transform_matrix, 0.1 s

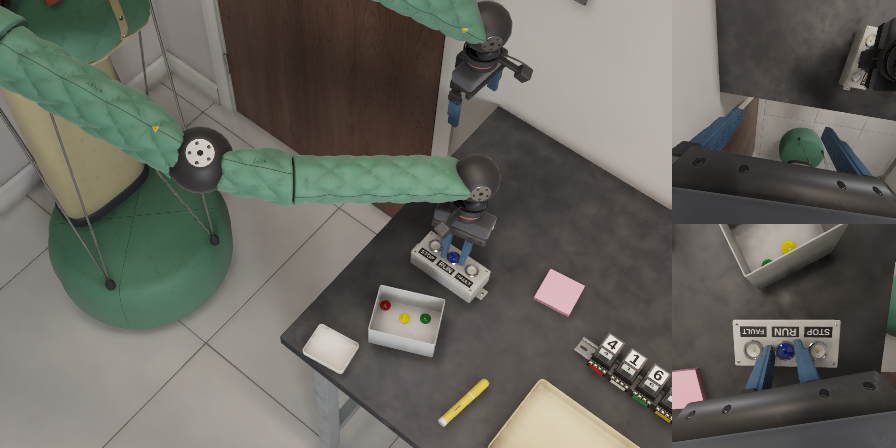R 947 208 861, 7 -25 -97, -96 -28 1, 27. L 814 400 1056, 0 0 -100, 0 -100 0, 110. Camera 1417 -590 2465, -37 37 -85, 73 69 -2
right matrix: 0.267 -0.961 0.065 0.947 -0.929 -0.275 -0.247 0.208 0.255 0.005 -0.967 0.861; gripper: 0.027
left matrix: 1.000 -0.001 -0.003 0.814 -0.001 -1.000 0.001 0.400 -0.003 -0.001 -1.000 1.056; gripper: 0.110

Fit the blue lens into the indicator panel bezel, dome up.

right matrix: 0.267 -0.961 0.066 0.946 -0.929 -0.275 -0.247 0.214 0.256 0.005 -0.967 0.864
left matrix: 1.000 -0.001 -0.002 0.814 -0.001 -1.000 0.002 0.399 -0.002 -0.002 -1.000 1.056
